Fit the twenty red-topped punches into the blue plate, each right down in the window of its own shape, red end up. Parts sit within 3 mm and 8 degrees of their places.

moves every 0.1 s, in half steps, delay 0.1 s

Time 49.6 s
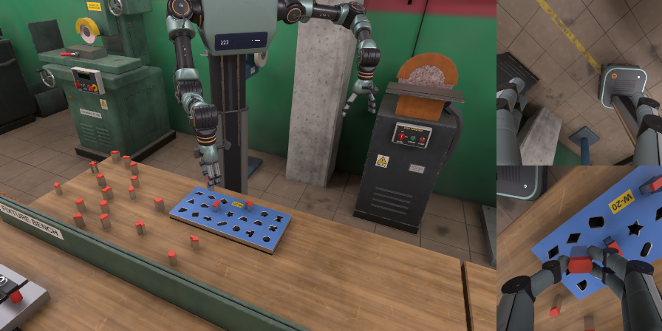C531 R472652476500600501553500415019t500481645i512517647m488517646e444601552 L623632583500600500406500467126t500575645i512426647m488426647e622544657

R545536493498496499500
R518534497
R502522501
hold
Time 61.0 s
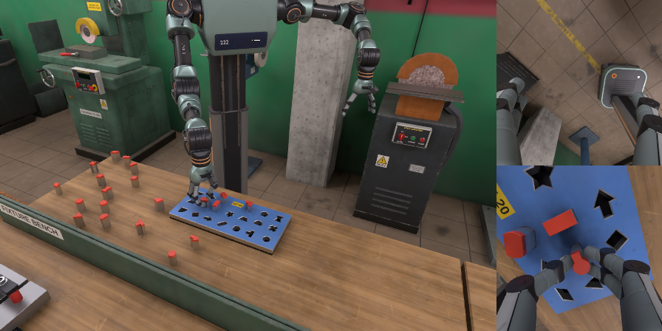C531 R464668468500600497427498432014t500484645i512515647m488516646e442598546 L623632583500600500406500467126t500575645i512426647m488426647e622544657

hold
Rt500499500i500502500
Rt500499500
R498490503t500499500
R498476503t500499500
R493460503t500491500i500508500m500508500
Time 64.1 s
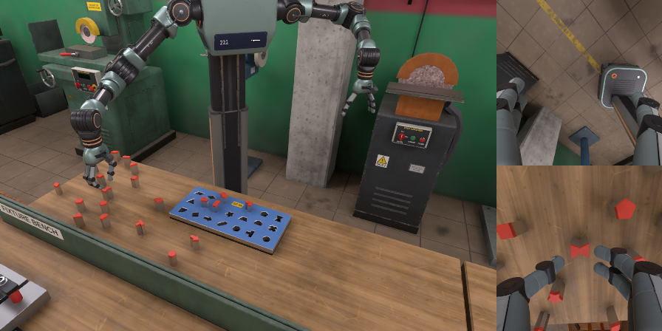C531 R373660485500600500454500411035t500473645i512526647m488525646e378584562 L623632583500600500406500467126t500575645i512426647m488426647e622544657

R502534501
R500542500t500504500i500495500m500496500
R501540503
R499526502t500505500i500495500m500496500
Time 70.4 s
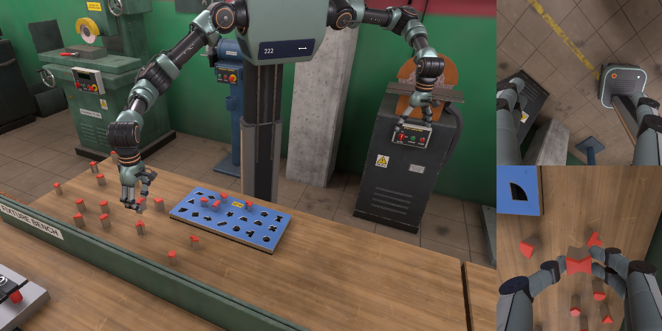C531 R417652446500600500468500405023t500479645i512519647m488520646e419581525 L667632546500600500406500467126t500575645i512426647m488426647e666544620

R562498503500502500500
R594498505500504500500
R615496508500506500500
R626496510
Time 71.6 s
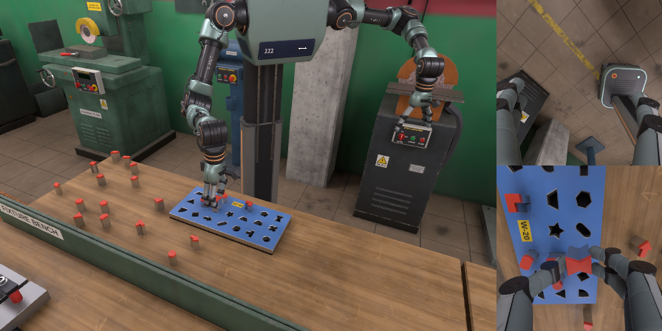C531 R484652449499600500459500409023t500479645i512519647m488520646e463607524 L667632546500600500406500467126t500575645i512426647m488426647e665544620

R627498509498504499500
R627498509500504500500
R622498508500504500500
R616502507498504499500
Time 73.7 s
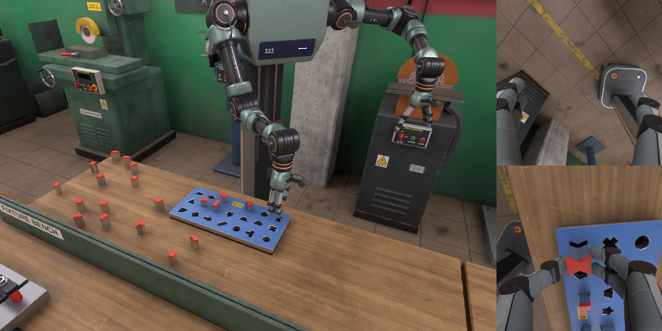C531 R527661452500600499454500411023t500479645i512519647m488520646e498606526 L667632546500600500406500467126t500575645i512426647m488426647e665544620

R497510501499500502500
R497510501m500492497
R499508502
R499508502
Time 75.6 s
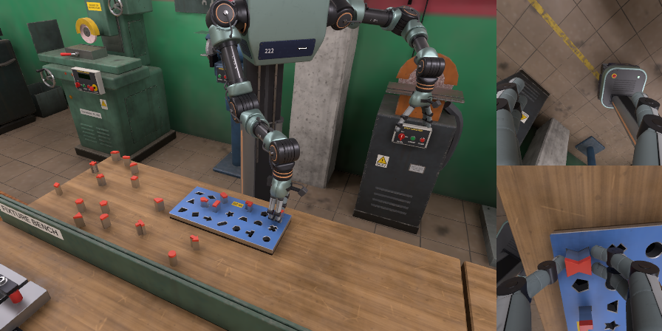C531 R527668451499600499454499411030t500476645i512522647m488523646e497606526 L668632546500600500406500467126t500575645i512426647m488426647e665545620

R498490503t500499500
R497476501
R493460500t500501500i500498500m500499500
R485446502500502500500t500505499i500495499m500497500
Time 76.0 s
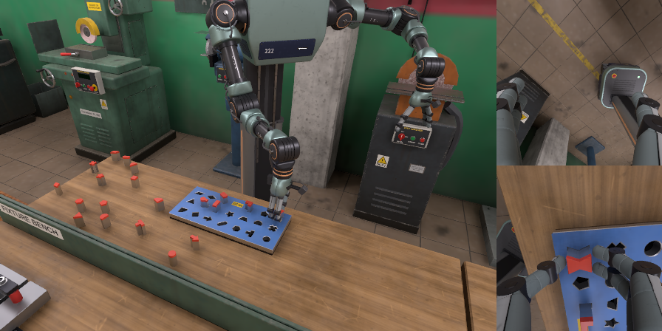C531 R527666452499600499454499411032t500475645i512524647m488524646e498606526 L668632546500600500406500467126t500575645i512426647m488426647e665545620

R461452506502508501500t500501500i500498500m500499500
R428472509501514498500t500505499i500496499m500496500
R397492511501518498500t500501500i500499500m500499500
R373500510500522500500t500505499i500496499m500496499
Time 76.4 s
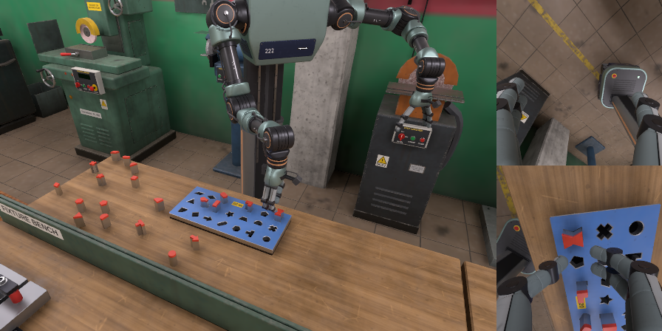C531 R517657453500600499449499414025t500478645i512520646m488521646e488609528 L668632546500600500406500467126t500575645i512426647m488426647e665545620

R366500510500524500500t500499501i500501501m500500501
R367500513500524500500
R364498514500526500500
R368498514500524500500i500501500m500501500
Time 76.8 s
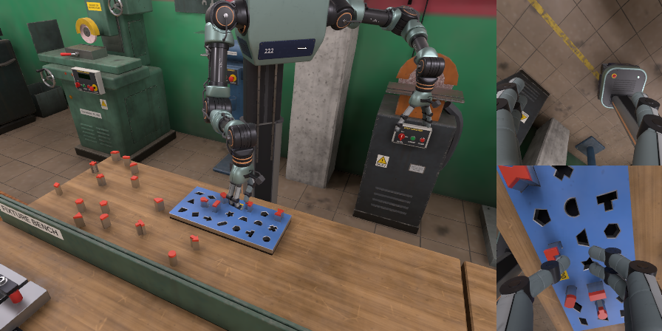C531 R494658454499600499436499423024t500479645i512520647m488520647e469610530 L667632546500600500406500467126t500575645i512426647m488426647e665545620

R364498514500524500500
R365500512501524498500
R363500511501526498500
R365498512500526500500
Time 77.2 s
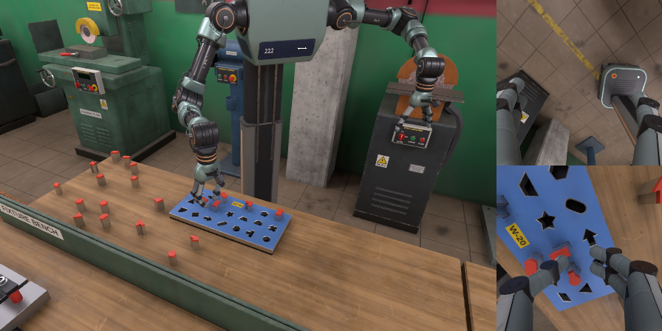C531 R463658457500600500422500437025t500478646i512521647m488521647e434599533 L667632546500600500406500467126t500575645i512426647m488426647e665545620

R368498514500524500500
R368498514500524500500
R364498514500524500500
R367498513500524500500
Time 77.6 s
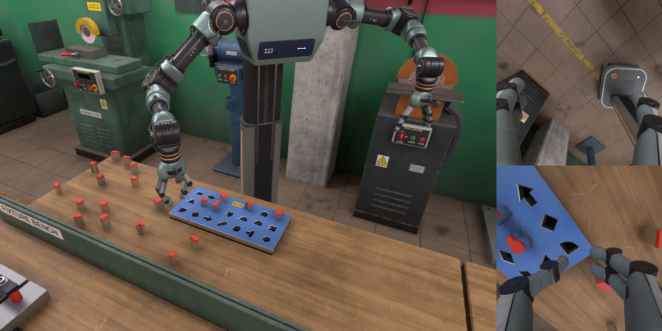C531 R439658459500600500414500450025t500478646i512521647m488521647e419586535 L667632546500600500406500467126t500575645i512426647m488426647e665545620

R366498515500524500500
R364498514500524500500
R367498513500524500500
R368498514500524500500
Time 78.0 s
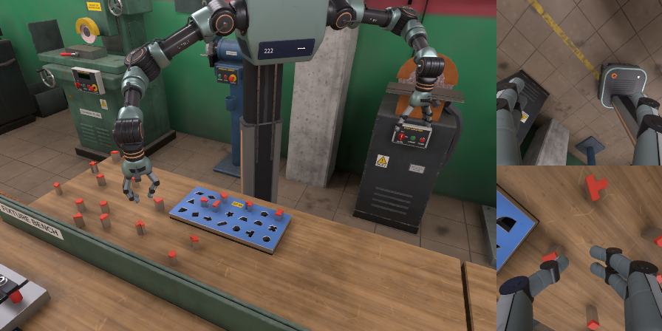C531 R408658462500600500405500467025t500478646i512521647m488521647e407567535 L667632546500600500406500467126t500575645i512426647m488426647e665545620

R374498513500524500500
R385498510499522502500
R414504510499516502500
R447512509500510500500
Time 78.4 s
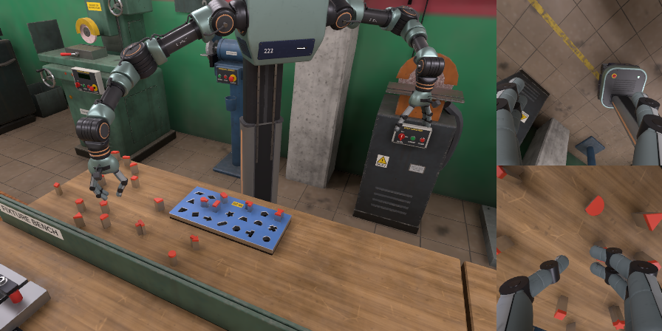C531 R385658464500600500402500482025t500478646i512521647m488521647e407566533 L667632546500600500406500467126t500575645i512426647m488426647e665545620

R478512505
R493506503
hold
hold
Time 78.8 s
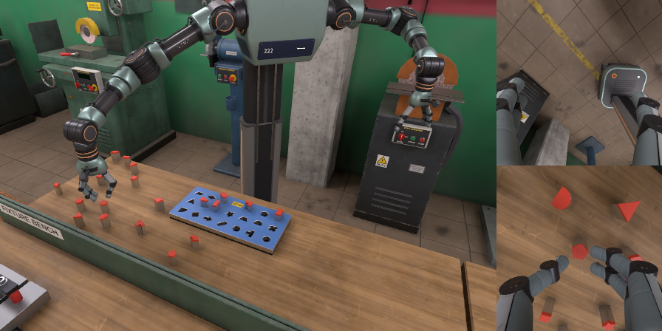C531 R378660464501600500401501486025t500478646i512521647m488521647e410570530 L667632546500600500406500467126t500575645i512426647m488426647e665545620

R501498503
hold
R501498503
R503498502
hold
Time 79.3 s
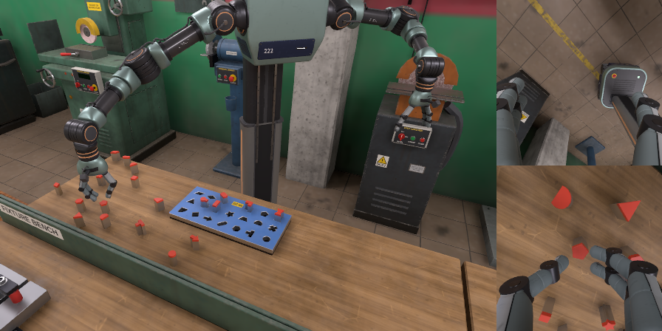C531 R378660465500600500401500486025t500478646i512521647m488521647e410570531 L667632546500600500406500467126t500575645i512426647m488426647e665545620

hold
hold
R500506504
R500518504
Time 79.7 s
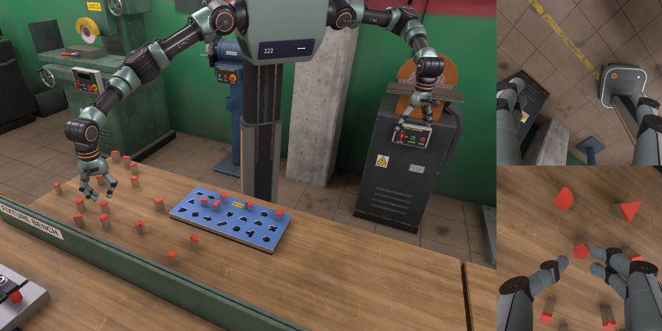C531 R379660465500600500401500486025t500478646i512521647m488521647e409570531 L667632546500600500406500467126t500575645i512426647m488426647e665545620

R501534503499500502500
R500542500t500505500i500495500m500495500
R501538503
R501526503t500505500i500495500m500495500
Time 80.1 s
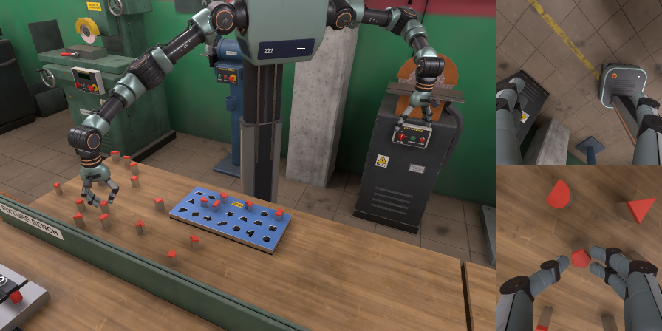C531 R379668465500600500401500486020t500481646i512518647m488518647e415576528 L667632546500600500406500467126t500575645i512426647m488426647e665545620

R501512503500498500500t500505500i500494500m500494500
Rt500505500i500499500m500495500
Rt500501500m500498500
Rt500505498i500496498m500497498
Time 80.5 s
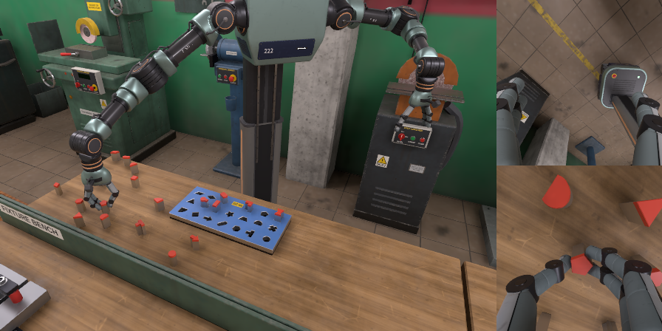C531 R379669465500600500401500485015t500484646i512517647m488515647e416577527 L667632546500600500406500467126t500575645i512426647m488426647e665545620

Rt500508496i500492497m500494497
hold
Rt500508497m500494498
hold
hold
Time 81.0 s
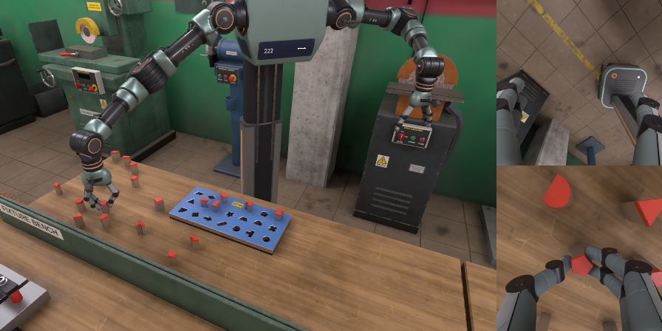C531 R379670465500600500401500485013t500485645i512516647m488514646e416577527 L667632546500600500406500467126t500575645i512426647m488426647e665545620

R503482502
R512466500
R533446500499498502500
R557434500500496500500
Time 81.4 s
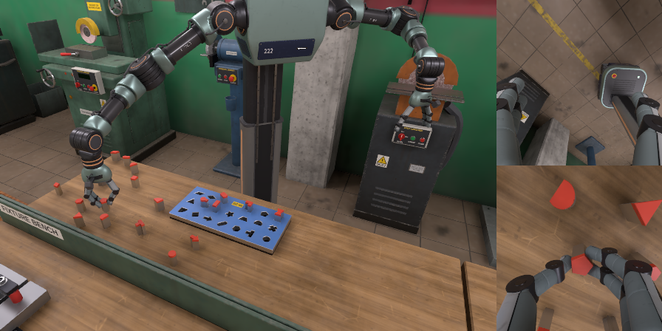C531 R381664464499600500401499485013t500485645i512516647m488515646e411573531 L667632545500600500406500467126t500575645i512426647m488426647e665545620

R578430499500494500500t500510496i500491497m500493497
R604440497501492498500t500511496m500492497
R625460496501492498500i500490497
R634480494499492497500
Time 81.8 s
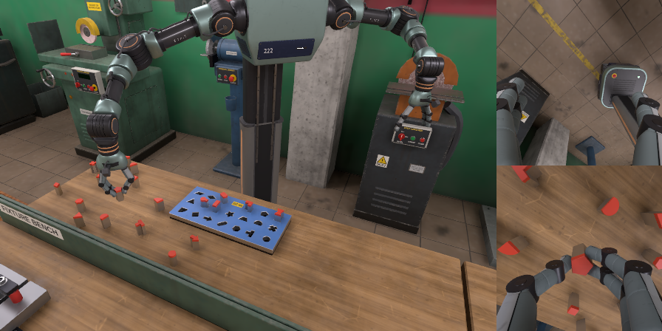C531 R398654464499600500402499480013t500485645i512515647m488514646e404559534 L667632546500600500406500467126t500575645i512426647m488426647e665545620

R634492494498490499500
R631498495498490499500
R631496495500490500500
R630496496501492498500
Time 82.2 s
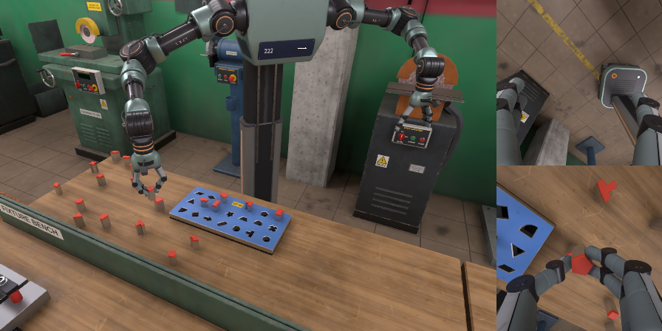C531 R425652463499600500403499474013t500485645i512515647m488514646e406565535 L667632546500600500406500467126t500575645i512426647m488426647e665545620

R633498496501492498500
R631498495500490500500
R629498494498490499500
R631498495498490499500
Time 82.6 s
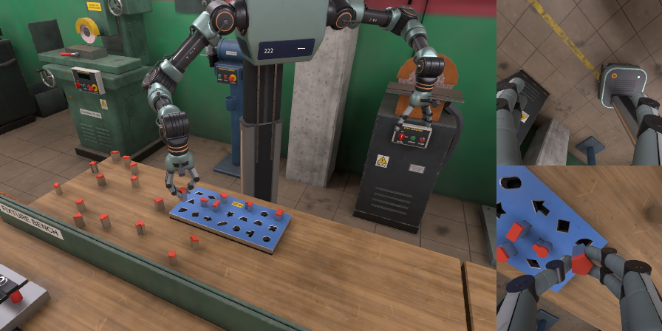C531 R452652461499600500405499468013t500485646i512515647m488514646e421588535 L667632546500600500406500467126t500575645i512426647m488426647e665545620

R631498495500490500500
R628496495500490500500
R630498496500492500500
R630498496500492500500
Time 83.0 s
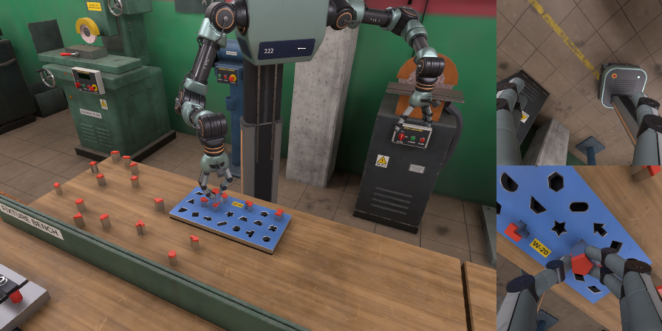C531 R483652460500600500408499461013t500485646i512515647m488514646e455608533 L667632546500600500406500467126t500575645i512426647m488426647e665545620

R630498496500490500500
R625498496500490500500
R616506495498492499500
R588524496498494499500
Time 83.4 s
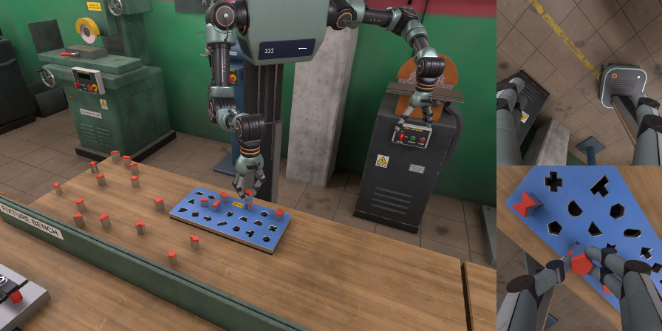C531 R509653458499600500411499455013t500485646i512515647m488514646e483611532 L668632546500600500406500467126t500575645i512426647m488426647e665545620

R555538499
R523536500500498500500
R503524502
R494510501
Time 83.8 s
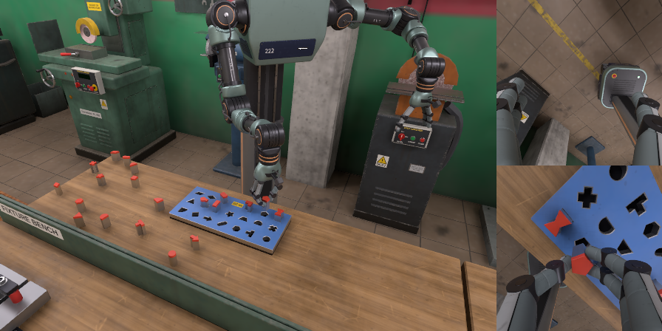C531 R517660458499600500412499453013t500485646i512515647m488514646e490610532 L668632546500600500406500467126t500575645i512426647m488426647e665545620

R496504502
hold
hold
hold
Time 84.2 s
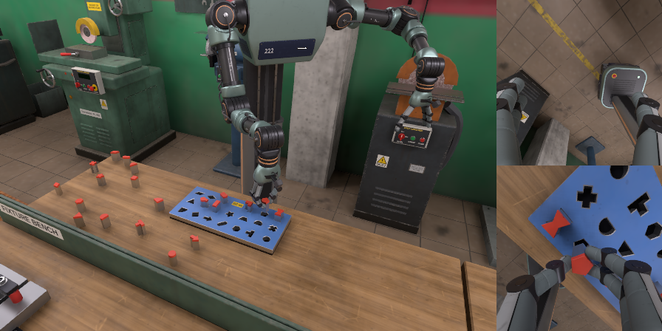C531 R517660458499600500412499453013t500485646i512515647m488514646e490610533 L668632546500600500406500467126t500575645i512426647m488426647e665545620

hold
R494496501
hold
R496498500
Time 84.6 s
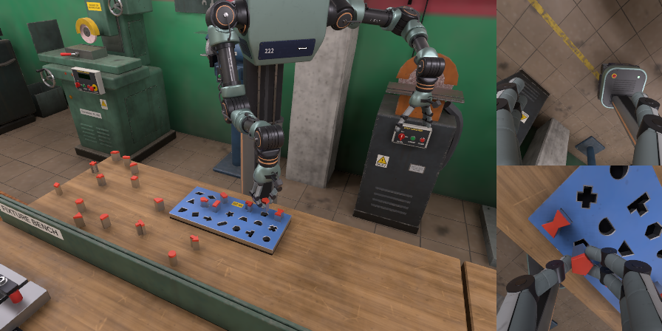C531 R516660458499600500412499453013t500485646i512515647m488514646e489610533 L667632546500600500406500467126t500575645i512426647m488426647e665545620

R497498501
hold
hold
R496500502498500499500
R496506502
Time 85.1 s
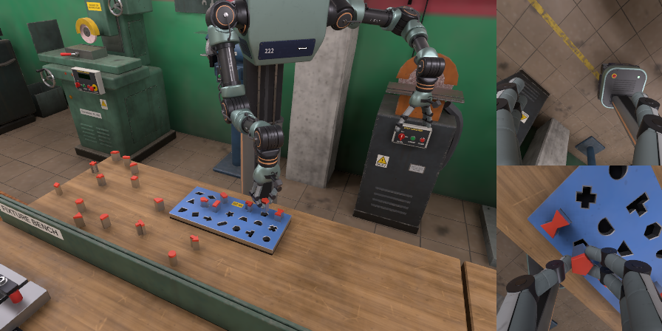C531 R516660458500600499412499453013t500485646i512515647m488514646e489610533 L668632546500600500406500467126t500575645i512426647m488426647e665545620

R497508501496500500500
R497508501496500500500
R499508502
R497508501
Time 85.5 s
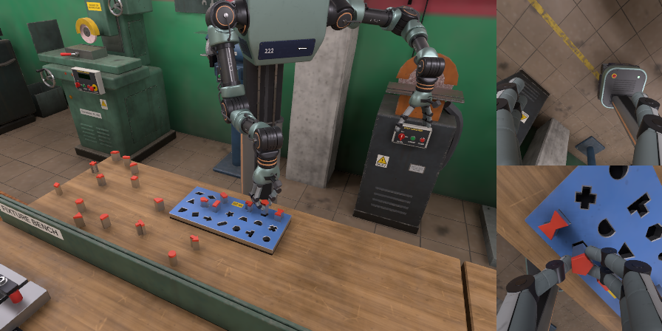C531 R516663458500600497412498453013t500485646i512515647m488514646e489611534 L667632546500600500406500467126t500575645i512426647m488426647e665545620

R497510501
R497512501
R498514503
R499514502
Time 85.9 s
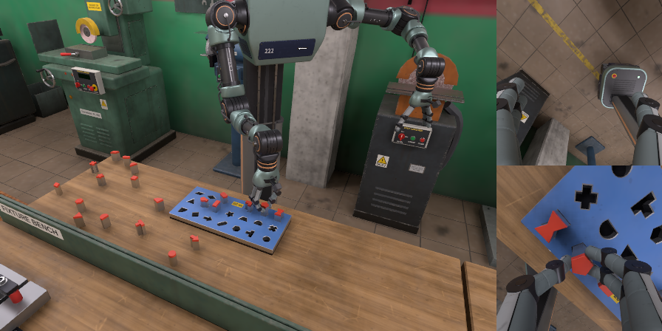C531 R516665458500600497412498453013t500485646i512515647m488514646e489611534 L668632546500600500406500467126t500575645i512426647m488426647e665545620

R497512501
R497508501
hold
hold
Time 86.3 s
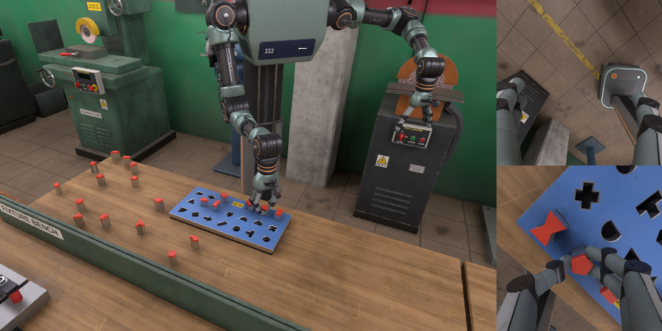C531 R516668458500600497412498453014t500485646i512516647m488515646e489611534 L668632546500600500406500467126t500575645i512426647m488426647e665545620

Rt500510496i500491497m500493498
Rt500504498i500496498m500497499
Rt500499500i500501500m500501500
Rt500498500i500502500m500502500
Rt500497500i500503500m500503500
Rt500497500i500503500m500503500
hold
Rt500498500
hold
R497484501501500498500
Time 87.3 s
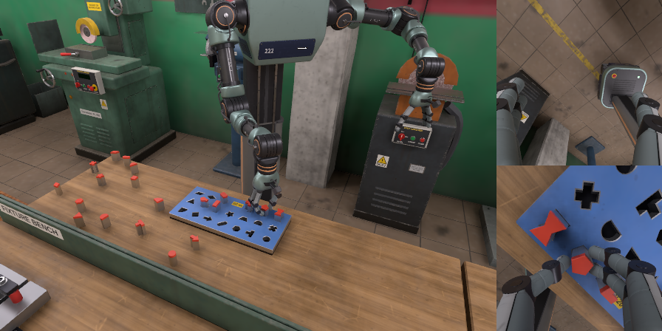C531 R516668458500600497412498453022t500480646i512520647m488518647e489611534 L668632546500600500406500467126t500575645i512426647m488426647e665545620

R497466501506500499500i500499500
R497452501
R497450501
R498464503
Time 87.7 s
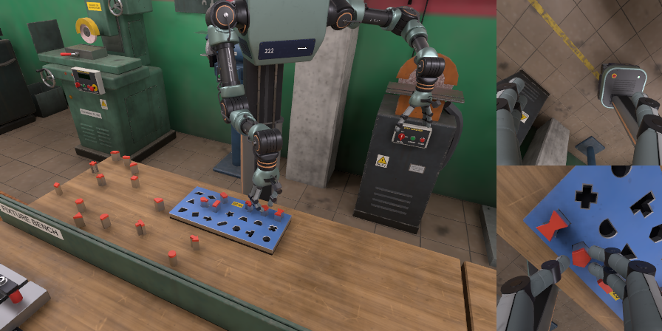C531 R516661458500600500412500453022t500480646i512519647m488519647e489610532 L667632546500600500406500467126t500575645i512426647m488426647e665545620

R499482502
hold
hold
hold
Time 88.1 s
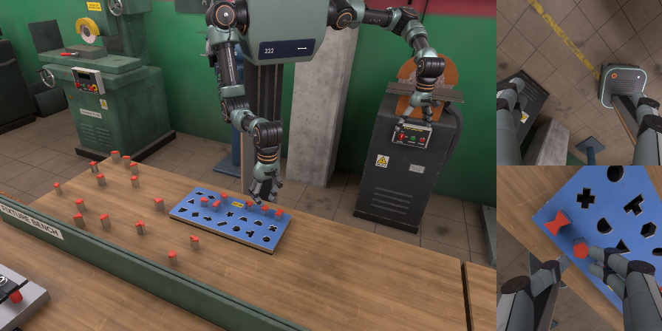C531 R516657458500600500412500453022t500480646i512519647m488519647e489610532 L668632546500600500406500467126t500575645i512426647m488426647e665545620

B498500494
B495499480
B490498463
B485497447
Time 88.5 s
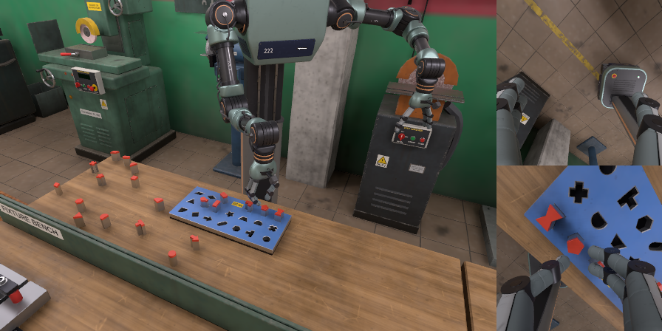C531 R509657460500600500409500458022t500480646i512519647m488519647e485610536 L664633540499600500404500472126t500575645i512426647m488426647e666545614

B481497437
B480496431
B480496430
B482497437
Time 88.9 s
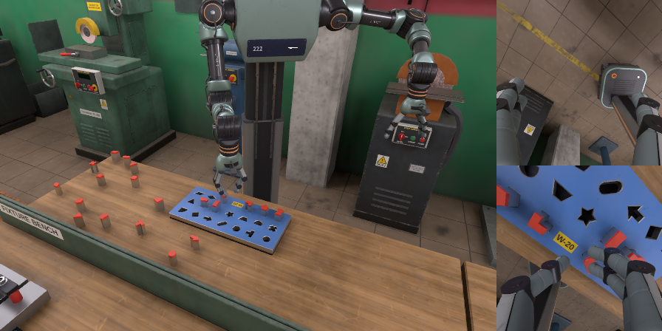C531 R479657473500600500403500476022t500480646i512519647m488519647e471610552 L647632523500600500400500490126t500575645i512426647m488426647e663545595

B486498448
B490499464
B495499482
hold
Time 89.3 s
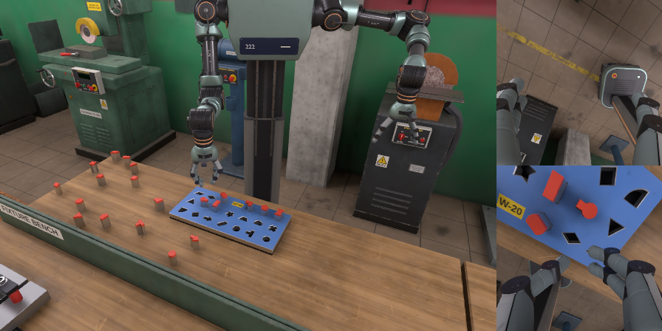C531 R464657483500600500401500487022t500480646i512519647m488519647e465610561 L637632514500600500400500501126t500575645i512426647m488426647e661545585

hold
hold
hold
hold
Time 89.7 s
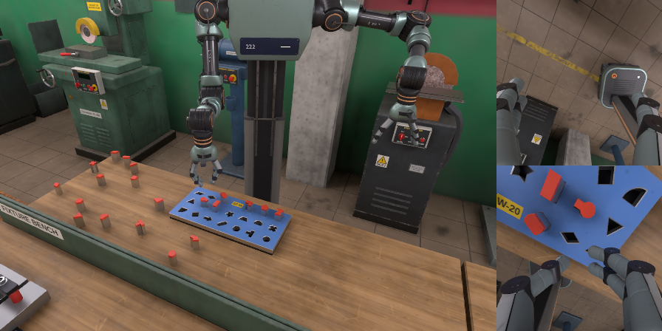C531 R465658483500600500401500487022t500480646i512519647m488519647e465610562 L637632513500600500400500501126t500575645i512426647m488426647e660545584

hold
hold
hold
R491498504500502500500
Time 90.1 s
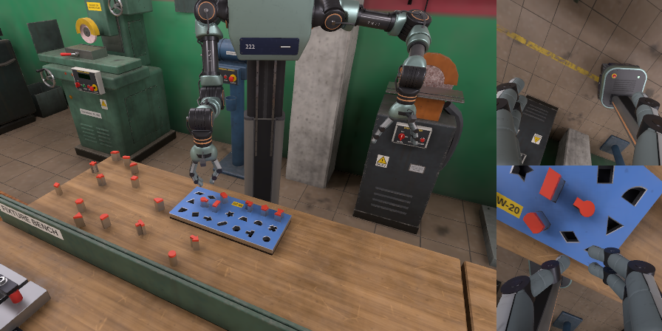C531 R464657483500600500401500487022t500480646i512519647m488519647e465610562 L637632514500600500400500501126t500575645i512426647m488426647e660545584

R477498507500504500500
R445500513500510500500
R413500521500516500500
R386500528500522500500
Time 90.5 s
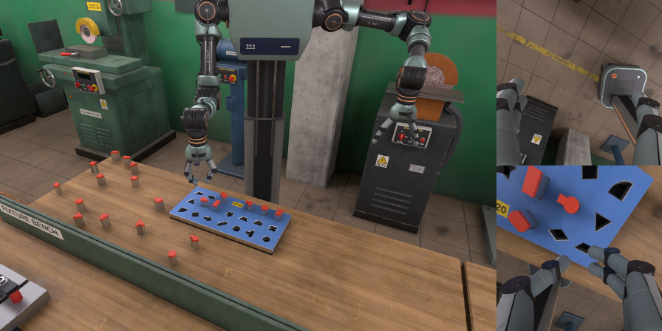C531 R458657484500600500400500491022t500480646i512519647m488519647e460611563 L637632514500600500400500501126t500575645i512426647m488426647e660545584

R373498529500524500500
R368498530500526500500
R369498529498526499500
R370498530500526500500
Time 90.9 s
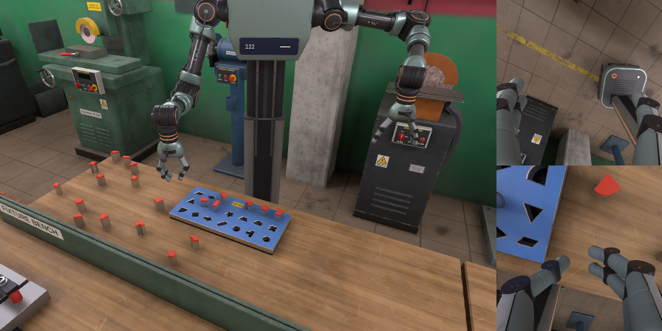C531 R432657490500600500400500509022t500480646i512519647m488519647e438609569 L637632514500600500400500501126t500575645i512426647m488426647e660545584

R366498529500526500500
R368498530500524500500
R370500530500524500500
R368498530500526500500
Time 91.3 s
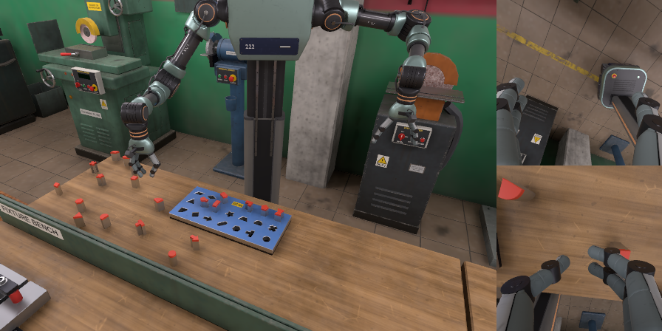C531 R405657496500600500404500526022t500480646i512519647m488519647e416599574 L637632514500600500400500501126t500575645i512426647m488426647e660545584

R370498530500526500500
R370498530500524500500
R370498530500524500500
R381500527499524502500
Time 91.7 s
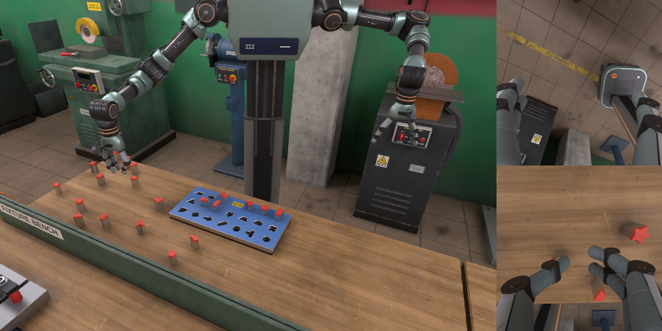C531 R378657502501600500410500544022t500480646i512519647m488519647e403588576 L637632514500600500400500501126t500575645i512426647m488426647e660545584

R401502523499520502500
R433508517499514502500
R465514511
R488510504
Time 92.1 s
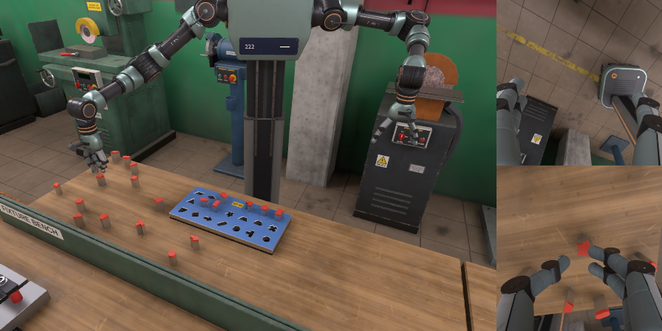C531 R360659505501600500416501555022t500480646i512519647m488519647e400583572 L636632514500600500400500501126t500575645i512426647m488426647e660545584

hold
R501498503
hold
hold
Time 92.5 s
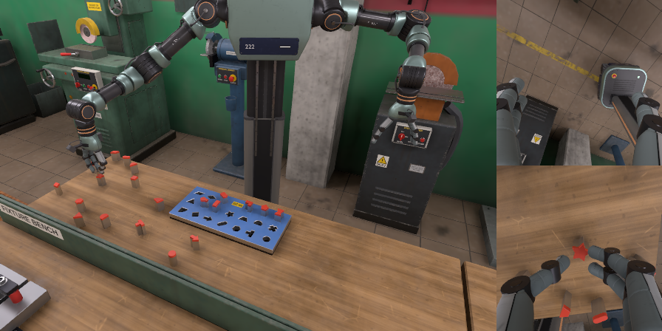C531 R359660506500600500416500555022t500480646i512519647m488519647e400583571 L637632514500600500400500501126t500575645i512426647m488426647e660545584

hold
R502498501
R504498500
hold
hold
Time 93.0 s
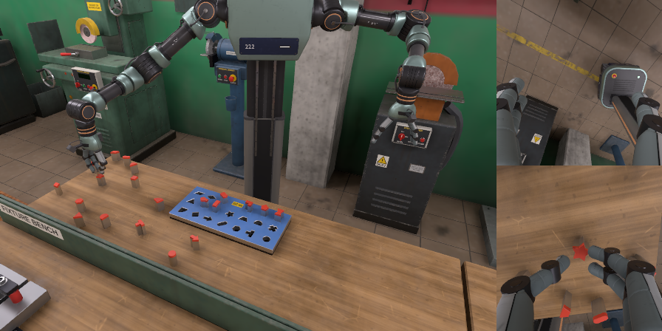C531 R359660505500600500416500555022t500480646i512519647m488519647e400583571 L637632514500600500400500501126t500575645i512426647m488426647e660545584

hold
R500506504
R500516504
R499532502
R499542502t500505500i500495500m500496500
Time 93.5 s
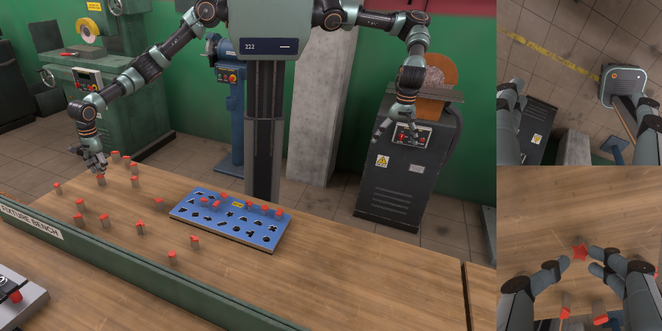C531 R359662506500600500416500555022t500480646i512519647m488519647e402584570 L637632514500600500400500501126t500575645i512426647m488426647e660545584

R501538503i500494500m500495500
R501524503502500501500t500505500i500494500m500495500
R501510503t500505500i500494500m500495500
Rt500501500i500499499m500495500
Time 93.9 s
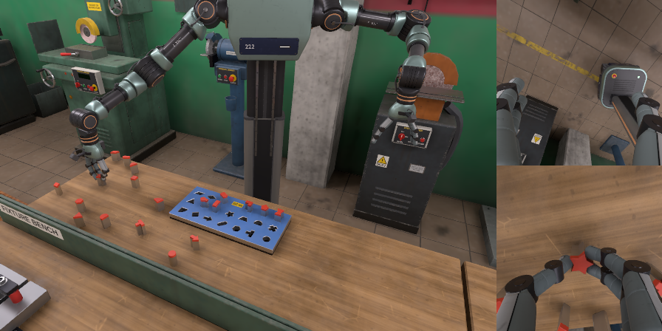C531 R359669506500600500416500555014t500484646i512515647m488515647e404585567 L637632514500600500400500501126t500575645i512426647m488426647e660545584

Rt500504498i500496498m500497499
Rt500508496i500493497m500495497
Rt500512495i500491497m500493497
Rm500493497
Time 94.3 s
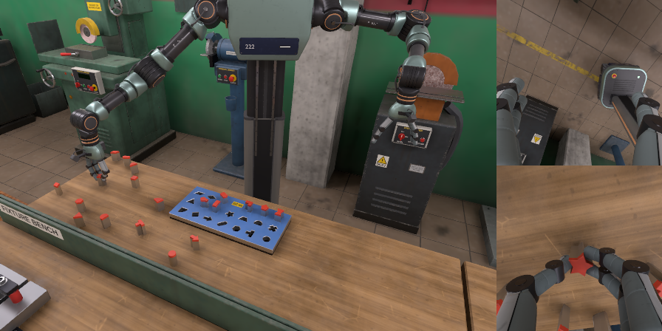C531 R359670506500600501416500555011t500485645i512513647m488513646e404586566 L637632514500600500400500501126t500575645i512426647m488426647e660545584

hold
hold
R504484500
R512466496
